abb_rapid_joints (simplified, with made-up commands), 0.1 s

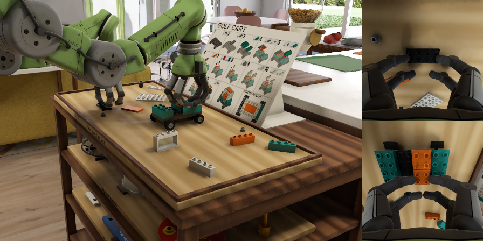R joints -14 19 30 65 118 150 131, 564 -74 73, 0 0 -100, 100 3 0, 22, tips 19 -20 129, 18 18 130, -18 8 130, -18 -9 130. L joints 0 -25 59 75 126 140 34, 437 197 24, 1 0 -100, 5 100 0, 48, tips 19 32 133, 18 -32 132, -18 -22 131, -18 22 131. Torso joints 754. Base. Camera -14 -951 404, 50 80 -34, 85 -53 1
T_ROB_R: MoveAbsJ [-14.3,18.7,30.0,64.8,118.4,149.7,130.9], v10, fine, tool0;
T_ROB_R: g_MoveTo 21.9;
T_ROB_R: Set_thumb [18.5,-19.6,128.9];
T_ROB_R: Set_index [18.4,18.3,129.7];
T_ROB_R: Set_middle [-18.4,8.2,130.2];
T_ROB_R: Set_ring [-18.4,-8.6,130.2];
T_ROB_L: MoveAbsJ [-0.3,-24.7,59.3,74.7,125.7,140.1,33.5], v10, fine, tool0;
T_ROB_L: g_MoveTo 47.8;
T_ROB_L: Set_thumb [18.5,31.7,132.8];
T_ROB_L: Set_index [18.4,-32.1,132.0];
T_ROB_L: Set_middle [-18.4,-21.9,130.9];
T_ROB_L: Set_ring [-18.4,22.0,131.0];
Set_torso [753.8];
Set_base [0.0,0.0,0.0];

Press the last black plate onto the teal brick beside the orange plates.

T_ROB_R: MoveAbsJ [-13.8,18.5,33.2,63.0,115.9,152.7,126.6], v150, fine, tool0;
T_ROB_R: g_MoveTo 35.2;
T_ROB_R: Set_thumb [18.5,-24.8,129.4];
T_ROB_R: Set_index [18.4,25.3,130.2];
T_ROB_R: Set_middle [-18.4,21.9,130.2];
T_ROB_R: Set_ring [-18.4,-22.3,130.2];
T_ROB_L: MoveAbsJ [-0.2,-24.8,59.0,74.9,126.1,139.7,33.7], v20, fine, tool0;
T_ROB_L: g_MoveTo 31.9;
T_ROB_L: Set_thumb [18.5,27.2,131.3];
T_ROB_L: Set_index [18.4,-22.4,128.9];
T_ROB_L: Set_middle [-18.4,-14.5,126.8];
T_ROB_L: Set_ring [-18.4,14.6,126.9];
Set_base [-0.2,0.1,0.0];
